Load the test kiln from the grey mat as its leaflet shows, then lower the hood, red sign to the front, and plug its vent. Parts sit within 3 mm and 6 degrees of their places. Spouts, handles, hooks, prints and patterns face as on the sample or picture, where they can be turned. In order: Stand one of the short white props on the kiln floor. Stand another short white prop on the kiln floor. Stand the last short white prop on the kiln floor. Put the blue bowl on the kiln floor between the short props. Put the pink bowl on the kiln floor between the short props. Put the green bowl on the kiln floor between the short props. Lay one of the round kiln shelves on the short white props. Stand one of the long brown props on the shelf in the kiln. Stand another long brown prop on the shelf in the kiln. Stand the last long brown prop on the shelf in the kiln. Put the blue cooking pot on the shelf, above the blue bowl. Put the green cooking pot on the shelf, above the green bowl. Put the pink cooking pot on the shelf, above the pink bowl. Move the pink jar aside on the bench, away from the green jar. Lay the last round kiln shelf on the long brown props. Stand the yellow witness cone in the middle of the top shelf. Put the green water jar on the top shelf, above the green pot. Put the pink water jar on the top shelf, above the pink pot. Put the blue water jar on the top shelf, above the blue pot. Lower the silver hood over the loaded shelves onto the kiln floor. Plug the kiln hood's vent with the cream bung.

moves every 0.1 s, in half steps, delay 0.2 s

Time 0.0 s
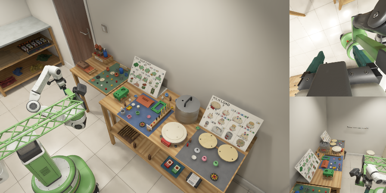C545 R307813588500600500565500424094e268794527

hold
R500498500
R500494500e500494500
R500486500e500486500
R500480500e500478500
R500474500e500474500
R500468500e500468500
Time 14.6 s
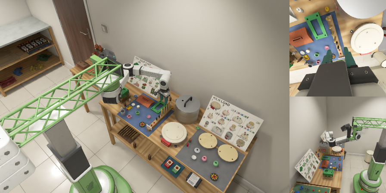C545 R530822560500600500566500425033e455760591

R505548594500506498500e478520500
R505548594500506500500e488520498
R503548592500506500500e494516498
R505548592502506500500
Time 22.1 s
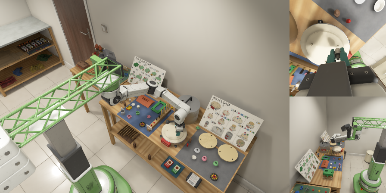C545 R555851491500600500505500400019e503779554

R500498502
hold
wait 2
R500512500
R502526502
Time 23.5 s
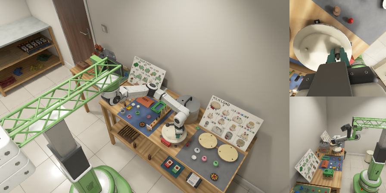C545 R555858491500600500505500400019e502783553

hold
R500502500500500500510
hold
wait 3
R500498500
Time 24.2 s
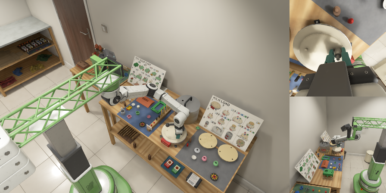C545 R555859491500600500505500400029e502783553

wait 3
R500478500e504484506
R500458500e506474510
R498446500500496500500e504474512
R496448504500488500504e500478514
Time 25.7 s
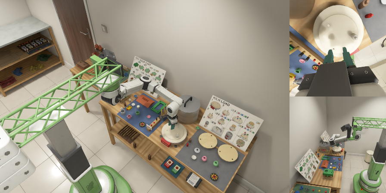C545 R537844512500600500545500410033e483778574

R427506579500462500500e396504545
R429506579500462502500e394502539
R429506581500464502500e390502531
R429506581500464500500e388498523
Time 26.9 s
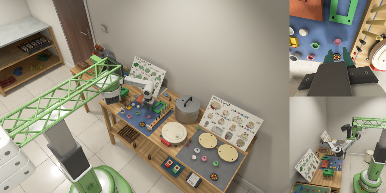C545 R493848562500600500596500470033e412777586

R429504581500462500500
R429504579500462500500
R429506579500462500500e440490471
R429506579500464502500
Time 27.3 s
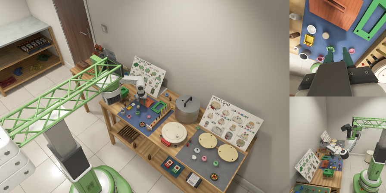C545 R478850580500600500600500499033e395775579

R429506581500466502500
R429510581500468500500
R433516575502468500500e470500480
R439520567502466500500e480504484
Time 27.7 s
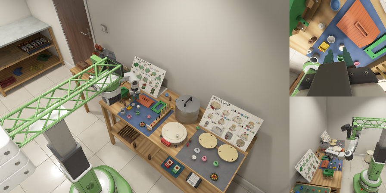C545 R463851598500600499597500526033e385774574

R458524548500468500500e490512488
R476528528500470500500e498516492
R490532512502480500500
R496532504
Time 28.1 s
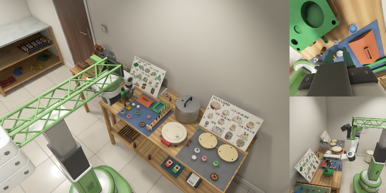C545 R451857611500600499586500551033e382776571

R500520500500498500500
hold
hold
hold
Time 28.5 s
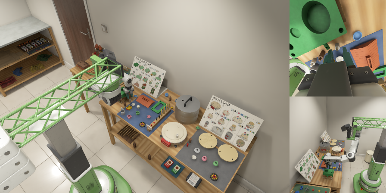C545 R451862612500600500584500554033e383779570

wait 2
R500514496
R498530494502500502500
R498540496
R498540500
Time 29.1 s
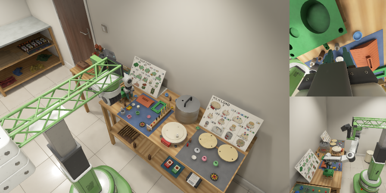C545 R451864611500600500584500554033e383781570

R500538500
R500532500
R500520498
hold
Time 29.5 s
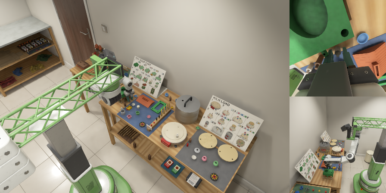C545 R450872611499600500584500554033e385785569

hold
R500500500500500500480
hold
R500498500
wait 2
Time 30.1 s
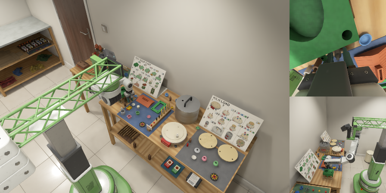C545 R450874611500600500584500554033e386786569

hold
R500500500
hold
R500500500500500500492
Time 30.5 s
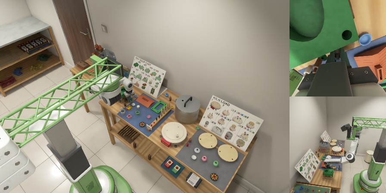C545 R450874611499600500584500554019e385786569

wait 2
R500480500500502500500e494484506
R502460498500506500500e490472508
R508448488500518500500e488468508
R520446476500530500500e490468510
R536450454500536500500e498472514
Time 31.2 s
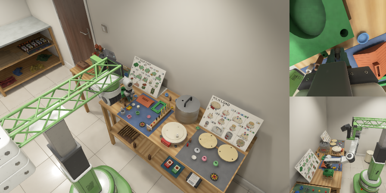C545 R451868610500600501586500551019e384781570

R553458437498536500500e508480516
R561470425498532500500e520490518
R565480421500530500500e530498520
R567486417500532500500e538502524
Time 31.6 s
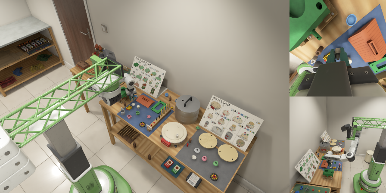C545 R459858600500600501596500527019e385777573

R569486417498534500500e548506526
R569486417498534500500e556506529
R571486419500534500500e566506531
R573488421500534500500e576508531
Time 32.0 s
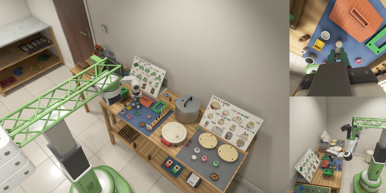C545 R476855579500600500600500500019e395777579

R575486423500534500500e584510529
R577486425498534500500e592510525
R579486427498534500500e600510521
R581488431500534498500e604506517
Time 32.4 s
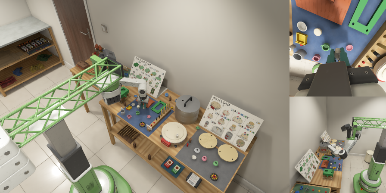C545 R490852564500600501597500477019e414779585

R583488433500536498500
R585486437500536500500
R587486439500534500500
R589486441500534500500e616494489
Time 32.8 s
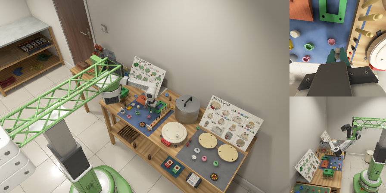C545 R510849548500600500586500449019e438781587

R593486443500534498500e616490483
R593486445500534498500e608490477
R593488447500534500500e606490469
R594486449500532500500e602486463
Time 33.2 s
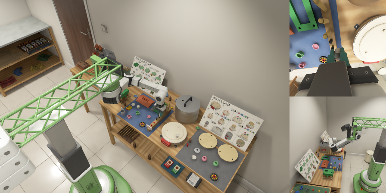C545 R527847536500600500573500431019e463779583

R594488449500530498500e596486457
R592494449500530498500e590488451
R586500451500530498500e585490447
R568510463500530498500
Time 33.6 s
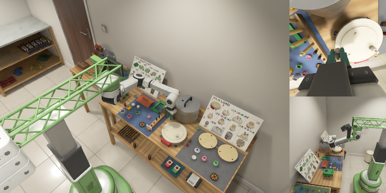C545 R550844524500600500552500414019e484776573

R546520476500530498500
R522528488500522500500
R506528496500512500500
R500516500
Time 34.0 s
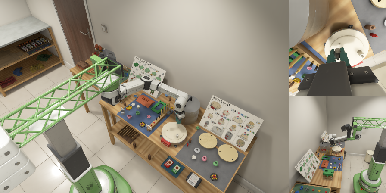C545 R560847518500600500534500406019e494777565

hold
hold
hold
R500500500
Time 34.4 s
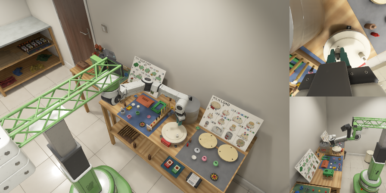C545 R561850517500600500532500405019e494778565

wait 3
R496512498
R494526494
R494530496
R496524498
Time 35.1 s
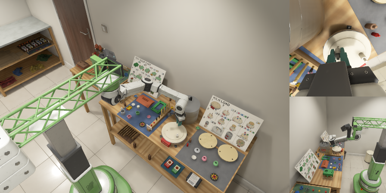C545 R560854517500600500532500405019e494780564

R500520500
R500518500e502504496
Re504498498
R500502500
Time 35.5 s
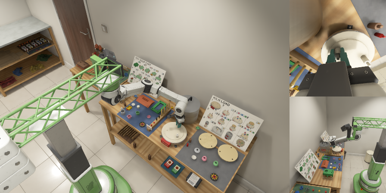C545 R560858517500600500531500405019e493782563

hold
hold
hold
R500500500500500500510
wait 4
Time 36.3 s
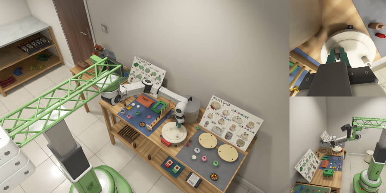C545 R560858517500600500532500405019e494781563

hold
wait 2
R500480500
R500458500
R498442502
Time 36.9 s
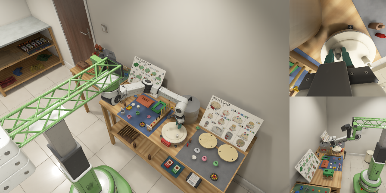C545 R560857517500600500531500405029e494781564

R490440504
R470450518e478474532
R448464531e456480546
R428482543e433490553
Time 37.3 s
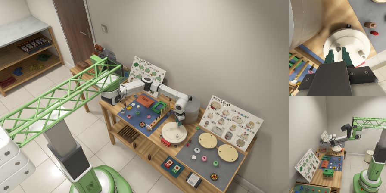C545 R558846518500600500531500405029e492776568

R418494549e419498553
R418508549e418504545
R428518543e424508535
R452528530
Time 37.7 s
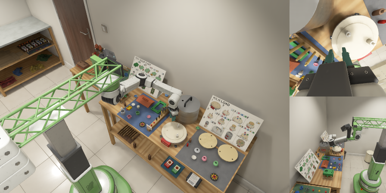C545 R542843528501600500532500405029e475775579

R476530514
R492520504
hold
hold
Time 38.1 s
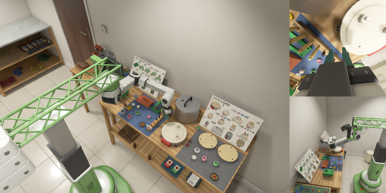C545 R534849533500600500531500405029e468777582

hold
B498502500
B492509500
B485519500
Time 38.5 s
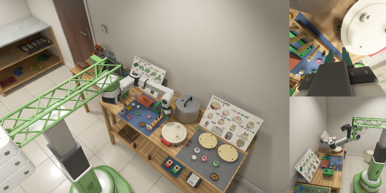C545 R533849533500600500532500405029e468777582

B479526501
B477529501
B478527501
B481522501
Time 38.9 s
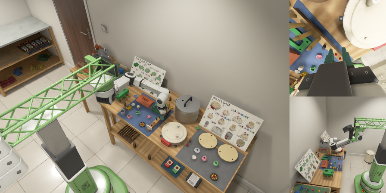C545 R519849534500600500532500405029e454777583

B488514500
hold
hold
hold
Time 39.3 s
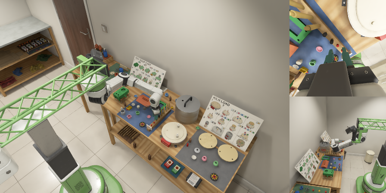C545 R511849535500600500532500405029e445777583

hold
hold
hold
R498490500500494500500
R496482502500486500504
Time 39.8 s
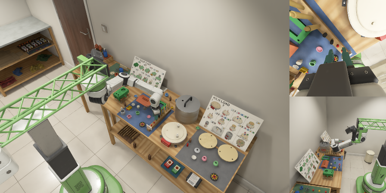C545 R511849535500600500532500405029e445777583

R484480510500476500500
R470482518500468500500
R452486530500464500500
R434492539500464500500e422500521
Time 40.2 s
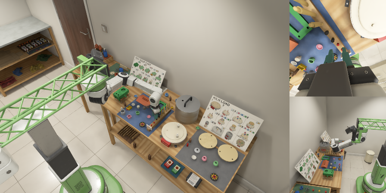C545 R509846536500600500544500410033e441777585

R420500545500464500500e404498521
R416504549500464500500e394502515
R418508549500464502500e396506507
R422508547500464502500e400504501
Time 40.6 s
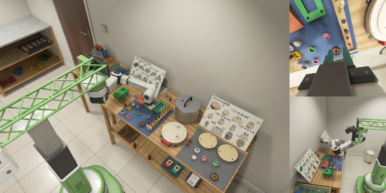C545 R494845545501600500567500426033e421777589

R426508543500464500500e402502495
R426508543500464500500e402500489
R426508543500464502500e404498485
R426508545500462502500e408498479
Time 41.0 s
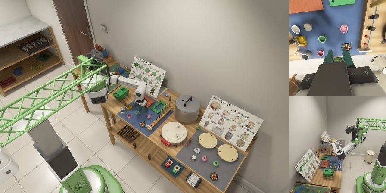C545 R477847555501600500584500446033e399778588

R426508545500462500500e406496473
R426508545500464500500e408494469
R422508545500464500500e412490465
R420510547500464502500
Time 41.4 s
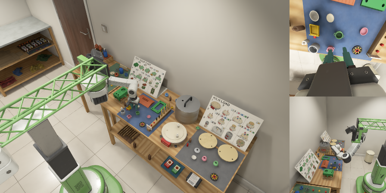C545 R461848565500600500596500472033e379777583

R418512549500464500500
R418516549500466500500
R426520543500464500500
R442522533500464500500
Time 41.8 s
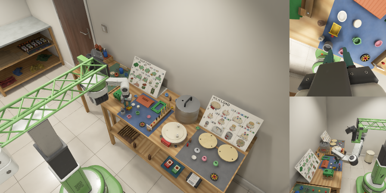C545 R441852577500600500600500502033e360776573

R462524522500466502500
R480526512500470502500e490514484
R492530506500482500500
R498530502502492500500
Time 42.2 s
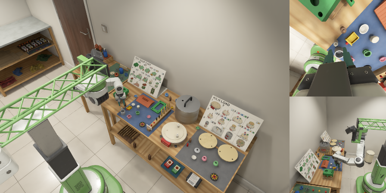C545 R432856582500600500597500525033e354779566

R500518498
R500504500500500500500
R500500500
hold
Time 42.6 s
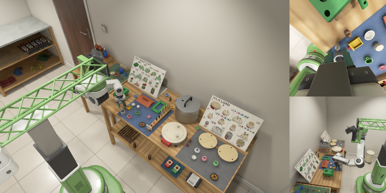C545 R432861583500600500595500531033e354781565

hold
hold
R498514500
R498530498
R498538498
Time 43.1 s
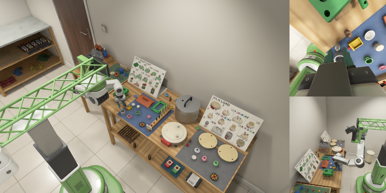C545 R432862583500600500595500531033e354782565

R500538498
R500538500
R500534500
R500518500
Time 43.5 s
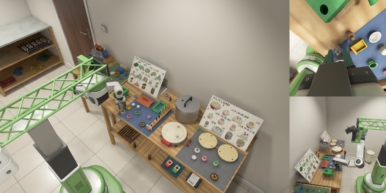C545 R431870582500600500595500531033e355786563

R500504500
hold
R500500500500500500480
hold
hold
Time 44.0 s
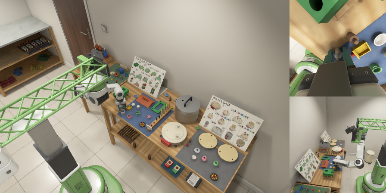C545 R432873582500600500595500530033e356788563

hold
hold
hold
hold
